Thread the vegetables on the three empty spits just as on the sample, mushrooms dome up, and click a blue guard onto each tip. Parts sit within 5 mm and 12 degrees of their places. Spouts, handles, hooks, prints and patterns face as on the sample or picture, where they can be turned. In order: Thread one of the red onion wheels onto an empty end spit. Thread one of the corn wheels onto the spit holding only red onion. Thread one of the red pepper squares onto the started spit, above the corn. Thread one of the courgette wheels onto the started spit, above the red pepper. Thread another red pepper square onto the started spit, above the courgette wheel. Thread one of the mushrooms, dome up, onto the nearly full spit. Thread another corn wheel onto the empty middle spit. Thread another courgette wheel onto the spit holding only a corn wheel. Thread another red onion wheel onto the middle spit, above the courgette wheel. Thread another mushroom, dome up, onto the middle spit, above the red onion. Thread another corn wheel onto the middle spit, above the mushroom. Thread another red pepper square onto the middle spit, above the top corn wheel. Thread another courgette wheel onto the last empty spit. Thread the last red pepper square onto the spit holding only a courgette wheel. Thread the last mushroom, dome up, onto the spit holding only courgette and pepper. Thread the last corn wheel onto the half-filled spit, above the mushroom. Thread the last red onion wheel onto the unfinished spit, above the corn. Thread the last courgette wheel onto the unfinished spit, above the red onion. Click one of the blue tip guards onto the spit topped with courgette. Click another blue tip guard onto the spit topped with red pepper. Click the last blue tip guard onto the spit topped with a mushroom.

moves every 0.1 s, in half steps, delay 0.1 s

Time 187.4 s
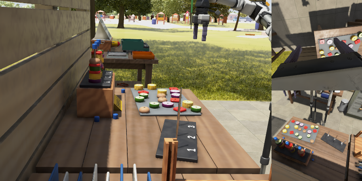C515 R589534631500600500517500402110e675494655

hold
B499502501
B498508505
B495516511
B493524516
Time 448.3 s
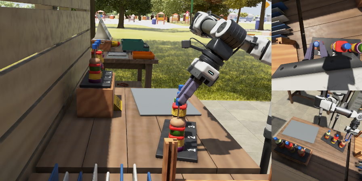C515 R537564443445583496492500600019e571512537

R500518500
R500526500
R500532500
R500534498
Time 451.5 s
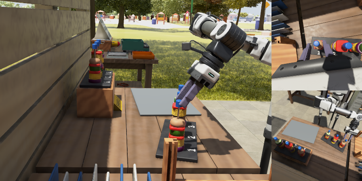C515 R538563443444583495492500600042e571511537

R547438504e502498500
R565432504e504490498
R573432505e510474495
R569442506
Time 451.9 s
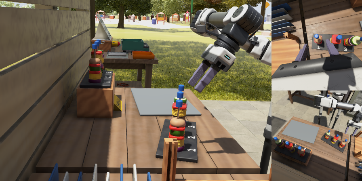C515 R551549444444583495492500600060e572508537

R555458505
R534476503
R518490500
R508496499
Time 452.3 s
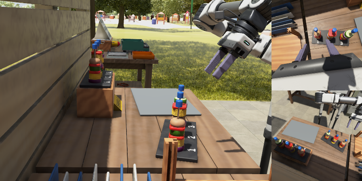C515 R559543445444583495492500600060e574504537

hold
hold
hold
hold
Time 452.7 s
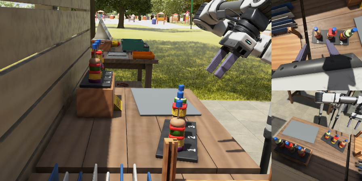C515 R560542445444583495492500600060e574504536

hold
hold
hold
hold
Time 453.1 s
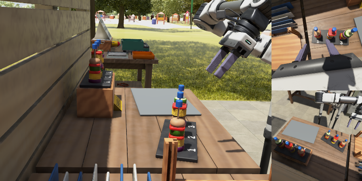C515 R560543445444583495492500600060e574504536

done
